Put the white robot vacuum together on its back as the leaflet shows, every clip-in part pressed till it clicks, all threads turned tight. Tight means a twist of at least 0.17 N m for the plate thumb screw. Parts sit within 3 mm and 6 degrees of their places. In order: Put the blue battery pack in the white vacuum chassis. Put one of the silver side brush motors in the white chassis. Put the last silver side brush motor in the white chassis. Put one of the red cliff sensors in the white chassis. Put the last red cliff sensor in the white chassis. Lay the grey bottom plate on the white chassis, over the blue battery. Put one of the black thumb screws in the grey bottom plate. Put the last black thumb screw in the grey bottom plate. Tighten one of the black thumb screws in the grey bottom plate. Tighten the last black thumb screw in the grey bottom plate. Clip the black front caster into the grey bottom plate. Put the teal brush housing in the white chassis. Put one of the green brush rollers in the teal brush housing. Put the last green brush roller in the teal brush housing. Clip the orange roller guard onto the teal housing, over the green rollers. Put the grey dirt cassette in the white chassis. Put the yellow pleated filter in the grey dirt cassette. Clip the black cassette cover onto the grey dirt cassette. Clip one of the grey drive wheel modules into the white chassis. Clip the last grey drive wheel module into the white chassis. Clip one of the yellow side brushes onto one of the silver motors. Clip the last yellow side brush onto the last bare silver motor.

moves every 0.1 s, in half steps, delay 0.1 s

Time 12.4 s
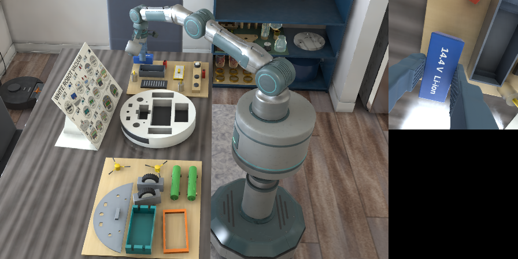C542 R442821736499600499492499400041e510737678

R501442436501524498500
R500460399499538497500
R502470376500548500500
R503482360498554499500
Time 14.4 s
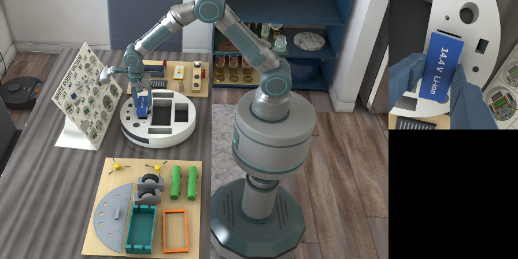C542 R446812627498600500400498500041e516689621

hold
R497502501
R498506499
R498510499
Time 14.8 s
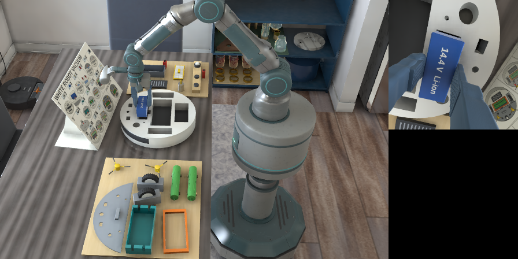C542 R446812627498600499400498500041e516689621

R498516499
R498520499
R498526499
R498530499
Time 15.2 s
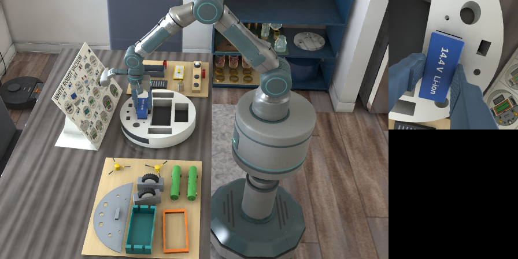C542 R446816627498600499400498500041e514691621

R498530499
R496526500
R496518500
hold
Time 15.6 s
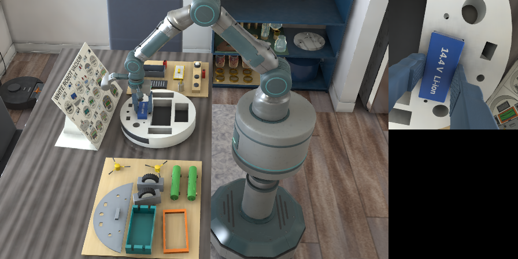C542 R446821627499600499400499500041e512693622

hold
R496502500500500500510
R494502499500500500507
hold
R496504500
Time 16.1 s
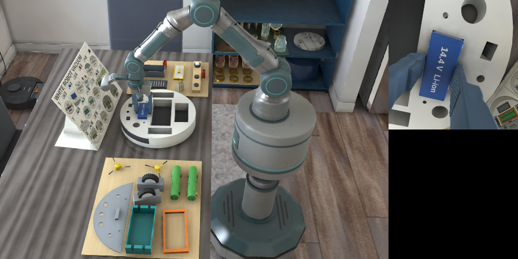C542 R446821627498600499400498500051e512693622

hold
hold
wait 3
R499488502
R507472510500494500492
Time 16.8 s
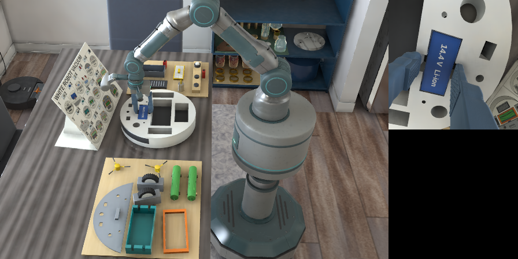C542 R446821627498600499400498500048e512693622

R527460537500480500500
R549464566501464498500
R567474593501452498500
R578486607501444498500
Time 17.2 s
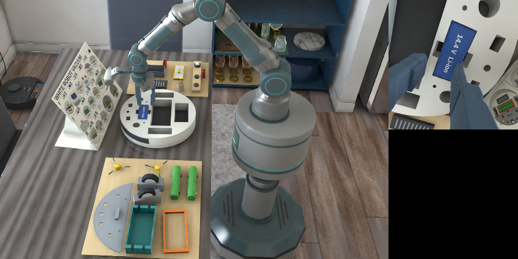C542 R451814634498600499401498487040e518688625

R585496612501442498500
R585500612501440498500
R585504612501440498500
R584506614501440498500
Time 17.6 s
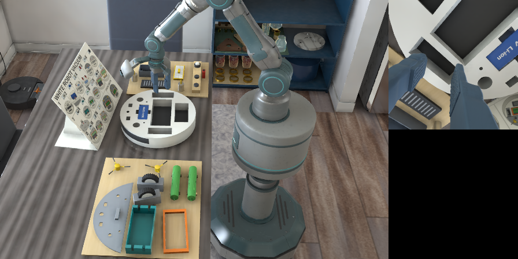C542 R470811658499600499417498445040e530681638

R581510610503442497500
R575516601503446497500
R555522572503460497500
R533524544501476498500
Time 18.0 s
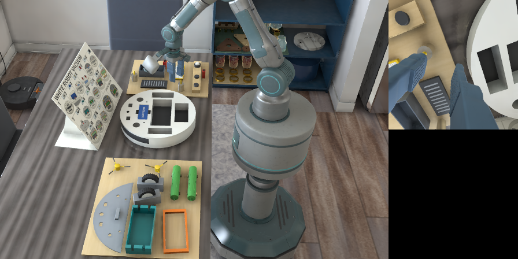C542 R487813680499600499444499417040e537680647

R511518518
hold
R497504501503500499500
R498502499
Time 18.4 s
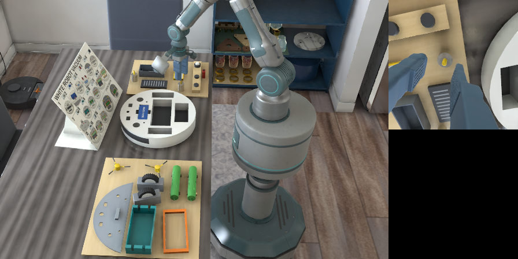C542 R490816684500600499450499413040e536681649

hold
R498508499
R499518497
R500530496
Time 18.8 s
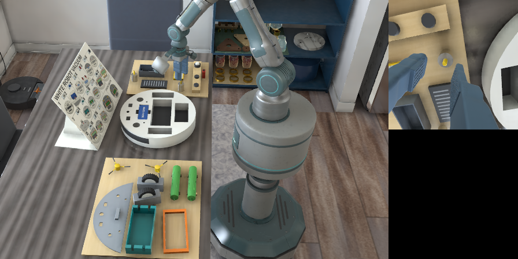C542 R490817684500600500450500413040e536681649

R499540497
R496544498
R496546498
R498540499
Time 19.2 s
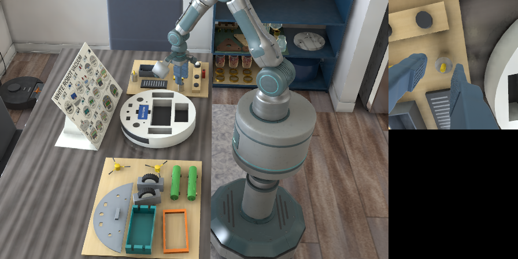C542 R490824683500600500450500413040e532685652

R501530503
R500516504
R499508502
hold
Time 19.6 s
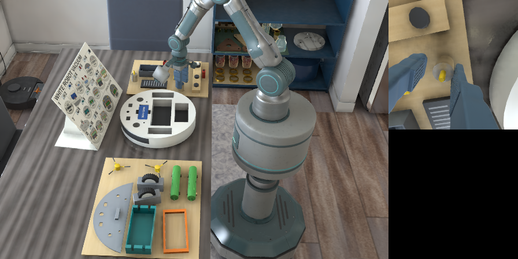C542 R490829684500600500450500413040e530687654

R497504497500500500477
hold
hold
hold
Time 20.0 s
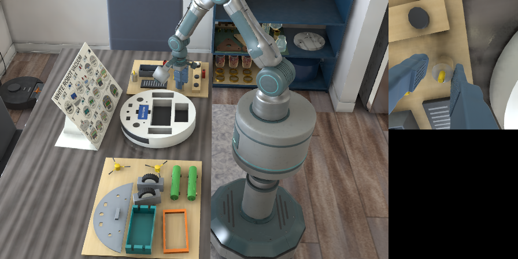C542 R490829684500600500450500413029e530687654

hold
hold
R498490499
R498476499
R498454499
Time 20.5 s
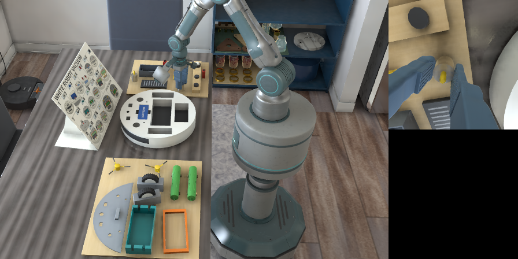C542 R490828684500600500450500413028e531686653

R495440497
R481438484500498500500
R461446469500494500500
R434460447500490500500
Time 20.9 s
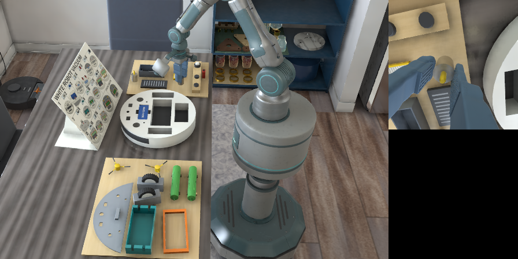C542 R489818683499600500451500413028e535681649

R412470428498486499500
R402480417498484499500
R398488415497482501500
R398494415497484501500
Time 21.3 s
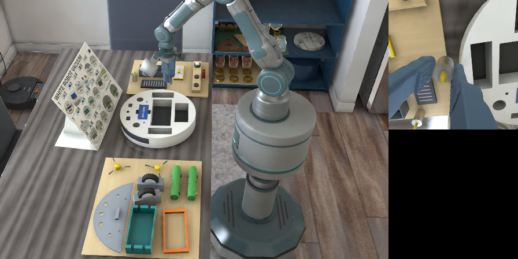C542 R472810668500600500460500408028e529682639

R398498415497484501500
R401502419497484503500
R409506425497486503500
R433512445497490501500
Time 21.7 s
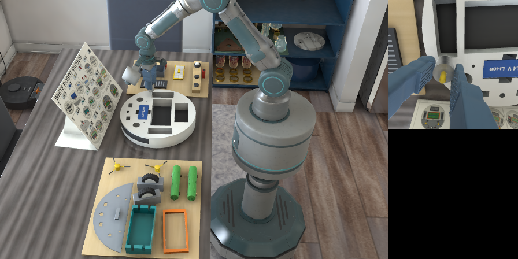C542 R452809652500600499470499404028e519689632

R458518467497494501500
R480514486499496502500
hold
hold
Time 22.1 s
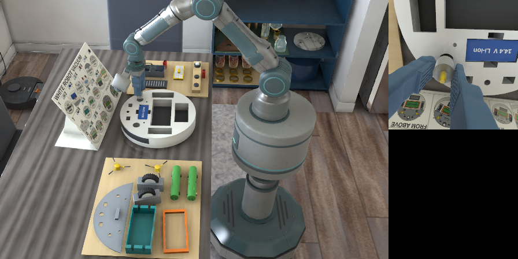C542 R445811646499600498475498403028e515691631

hold
hold
R497510501
R498518499
R498524499
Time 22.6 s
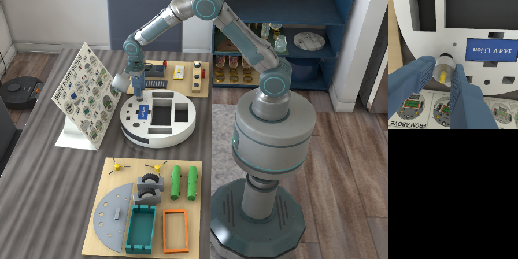C542 R445812646499600498474498403028e515692631

R496526498
R496530498
R496532500
R498530499
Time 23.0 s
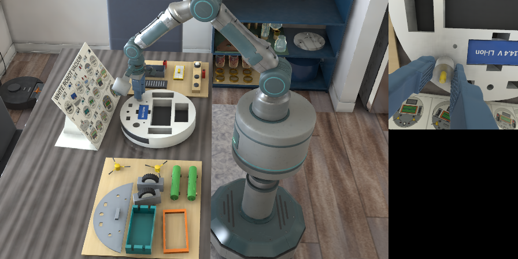C542 R445817645499600498474498403028e512695631

R498522499
R498512499
hold
hold
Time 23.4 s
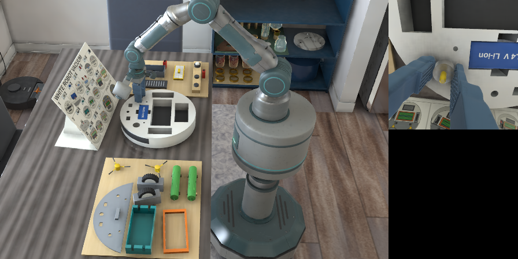C542 R445821646499600498474498403028e511696632

hold
R496504498500500500510
R496504498500500500507
R497502497
hold
R496502498
hold
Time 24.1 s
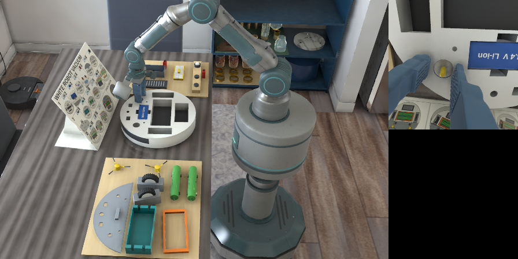C542 R445821645499600498474498403035e511696631

hold
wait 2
R498488499
R497470501500500500505
R494456513500496500500
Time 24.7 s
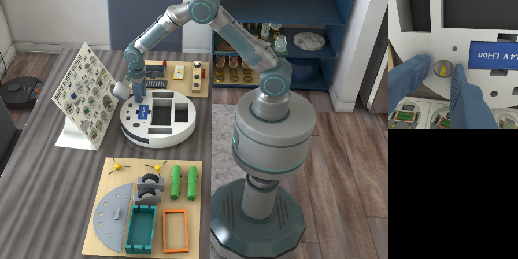C542 R445819645499600498474498403035e513694631

R490456531501492498500
R483466565501482498500
R477478597501474498500
R472494622500468500500
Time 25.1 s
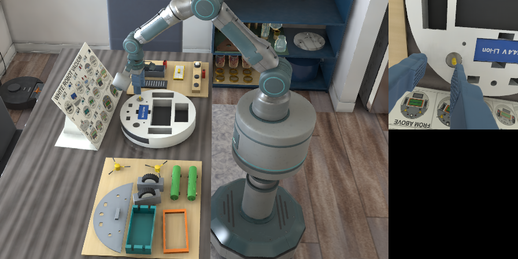C542 R443810654499600498483498401040e514694636

R471504630502466501500
R471512630503466499500
R472516628504466500500
R472520622504468500500
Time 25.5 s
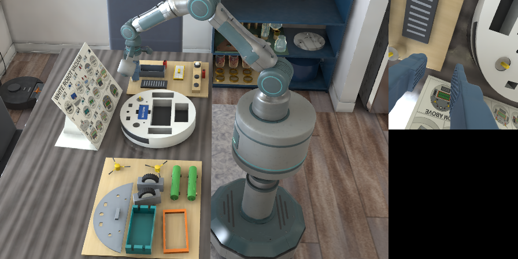C542 R439811680500600498507498400040e510705650

R473522611504470502500
R478524580502478501500
R486524549502488501500
R492516518
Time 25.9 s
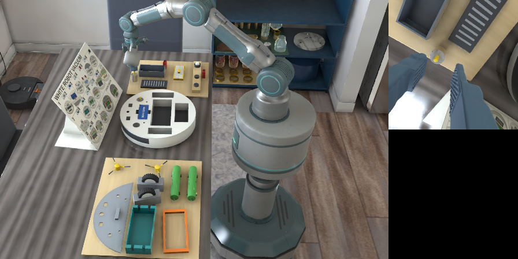C542 R435815700500600499525499403040e507716659

R495506506502498501500
R496502500
R496502500
hold
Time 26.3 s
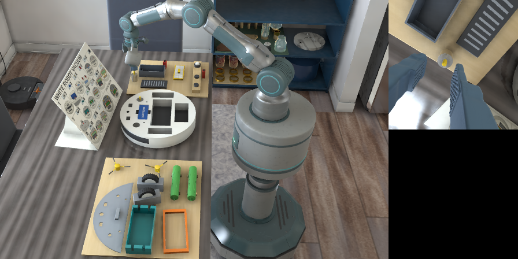C542 R435816701499600500527500404040e507716659

hold
R496514498
R497524497
R497538497
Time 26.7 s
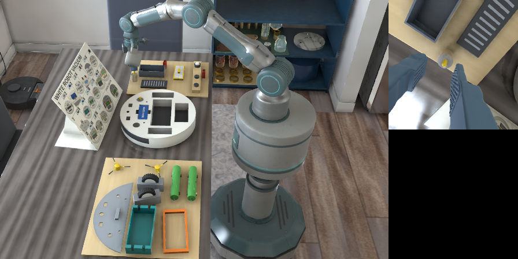C542 R434817701499600500526500404040e507717659

R496542498
R496546500
R497544501
R497534503
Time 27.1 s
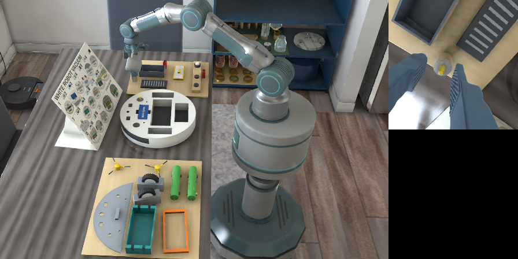C542 R435826701500600500526500404040e505721660

R496524505
R494512504
hold
R496504500
